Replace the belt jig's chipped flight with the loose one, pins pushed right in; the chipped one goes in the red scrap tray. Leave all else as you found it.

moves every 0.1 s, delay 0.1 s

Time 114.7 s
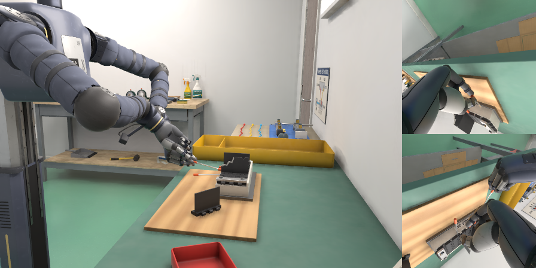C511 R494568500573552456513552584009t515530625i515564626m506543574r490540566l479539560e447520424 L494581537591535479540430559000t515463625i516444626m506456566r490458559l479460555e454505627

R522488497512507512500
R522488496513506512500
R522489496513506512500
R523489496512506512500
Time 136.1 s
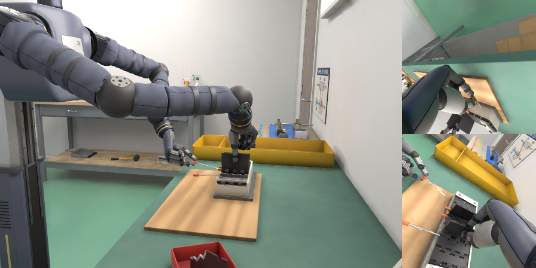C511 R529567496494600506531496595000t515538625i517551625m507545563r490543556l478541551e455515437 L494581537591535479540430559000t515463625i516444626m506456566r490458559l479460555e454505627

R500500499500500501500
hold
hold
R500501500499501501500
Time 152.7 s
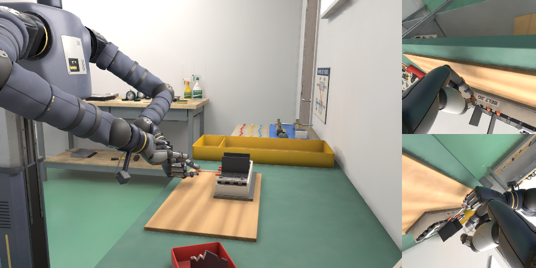C511 R489561475594516529467550580006t515532624i515562626m506543574r490541566l479539560e412501385 L499579503598520498516428568000t515463625i516444626m506456566r490458559l479460555e463526593

L520500496
L521500496
L522500495
L521500496
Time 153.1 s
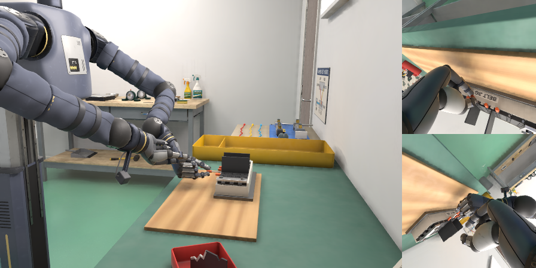C511 R489561475594516529467550580006t515532624i515562626m506543574r490541566l479539560e412501385 L508579501598520498516428568000t515463625i516444626m506456566r490458559l479460555e465524591

L518500497
L511499498
hold
L500500500
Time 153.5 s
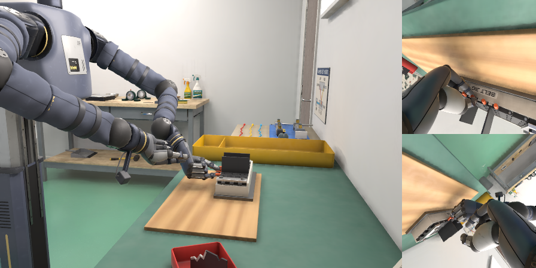C511 R489561475594516529467550580006t515532624i515562626m506543574r490541566l479539560e412501385 L513579500598520498516428568000t515463625i516444626m506456566r490458559l479460555e466523590

hold
Lt501495499i501505499
Lt500498500i500502500
Lt500501500i500499500
Lt500502500i500498500
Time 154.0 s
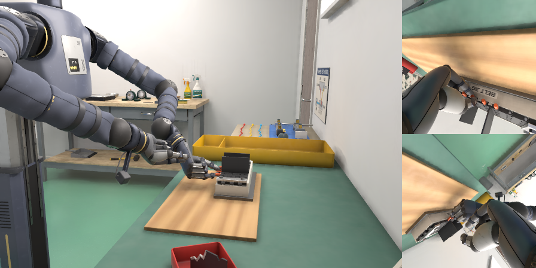C511 R489561475594516529467550580006t515532624i515562626m506543574r490541566l479539560e412501385 L513579500598520498516428568000t515463625i516444626m506456566r490458559l479460555e466523590

Lt500503499i500497499
Lt500504500i499496500
Lt500504500i499495500m500501503r500501503l500500502
Lm500501505r500502503l500501503
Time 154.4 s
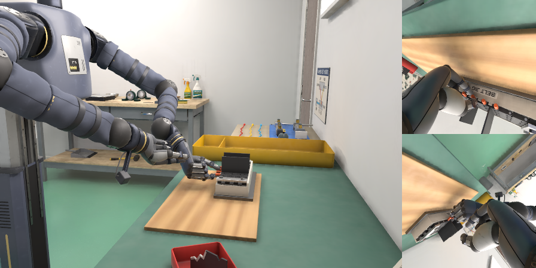C511 R489561475594516529467550580006t515532624i515562626m506543574r490541566l479539560e412501385 L513579500598520498516428568004t515467625i516440626m506456566r490458559l479460555e466523590

Lm500500505r500502504l500501504
Lt500500499m500500505r500501503
Lm500500502
Lm500500502r500500502
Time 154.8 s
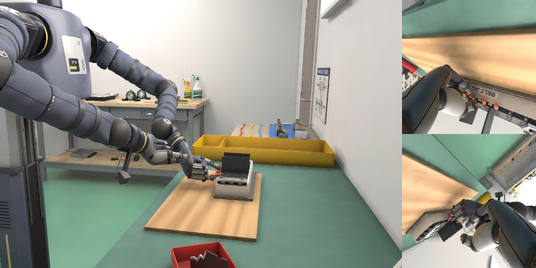C511 R489561475594516529467550580006t515532624i515562626m506543574r490541566l479539560e412501385 L513579500598520498516428568007t515469624i515437626m506457573r490461563l479461559e466523590

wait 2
L499500500r500499501
L495500501e501498501
L491499503
L492496505499499501500
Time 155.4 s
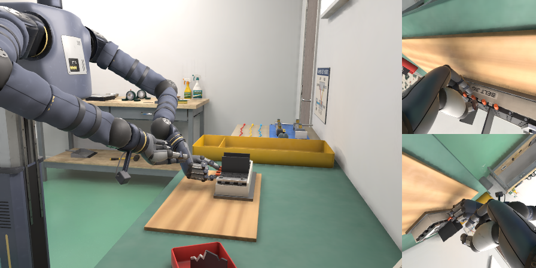C511 R489561475594516529467550580006t515532624i515562626m506543574r490541566l479539560e412501385 L512579501598520498516428568007t515469624i515437626m506457574r491460566l479461559e466522590

L494494507499498502500
L499494507499497501500
L502496505500498501500
L504498502500499501500
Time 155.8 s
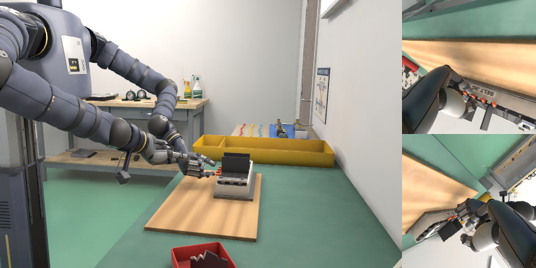C511 R489561475594516529467550580006t515532624i515562626m506543574r490541566l479539560e412501385 L510577503598522501515429569007t515469624i515437626m506457574r491460566l479461559e466521592

L504499500
L502500499
hold
hold
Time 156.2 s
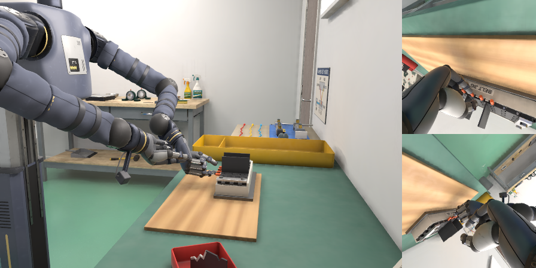C511 R489561475594516529467550580006t515532624i515562626m506543574r490541566l479539560e412501385 L511577503597522501515429569007t515469624i515438626m506457574r491460566l479461559e467521592

hold
L489498503t500508500i500492499
L478494509t500510500i500491499
L478488522
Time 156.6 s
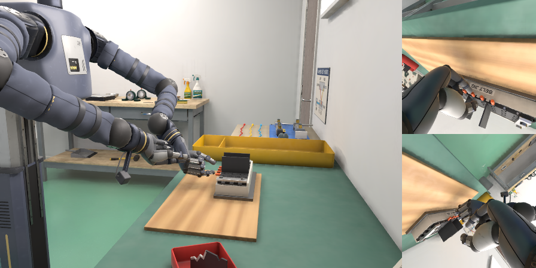C511 R489561475594516529467550580006t515532624i515562626m506543574r490541566l479539560e412501385 L508576504597523501515430569012t515472624i515434625m506457574r491460566l479461559e466521593

L486483535
L492480543
L495480545500499499500e489479542
L496481542
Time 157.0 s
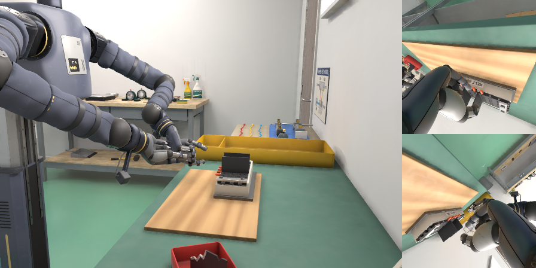C511 R489561475594516529467550580006t515532624i515562626m506543574r490541566l479539560e412501385 L502568522598522501515430569021t515478624i515429625m506457574r491460566l479461559e462515611

L497482537
L497486529
L498490521
L499495511
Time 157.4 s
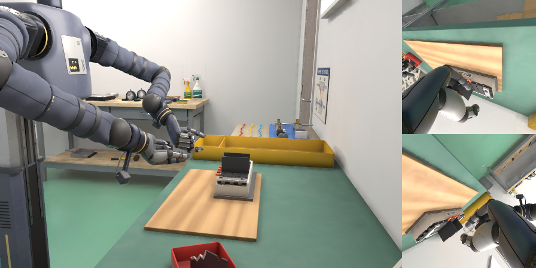C511 R489561475594516529467550580006t515532624i515562626m506543574r490541566l479539560e412501385 L501562534598522502515430570021t515478624i515429625m506457574r491460566l479461559e456508624

hold
hold
hold
hold
